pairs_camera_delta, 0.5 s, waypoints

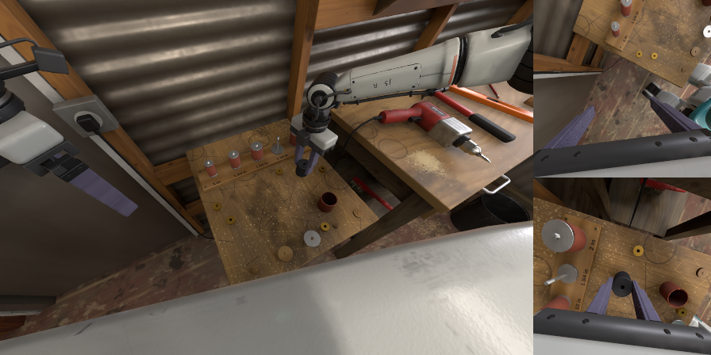R 124 -39 599, 0 58 82, 59 66 -47, 42. L -307 27 332, 0 58 82, 88 39 -27, 128. Base. Head -12 55. Camera 1276, 0 -57 -82

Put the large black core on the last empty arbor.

R: position x=-81 y=-136 z=-5 rotation rx=+0.1 ry=+9.1 rz=+12.0 grip=-9 | L: position x=+0 y=+0 z=+0 | base forward=+0 left=+0 turn_left=+0.0 | head pan=-0.1 tilt=+0.0
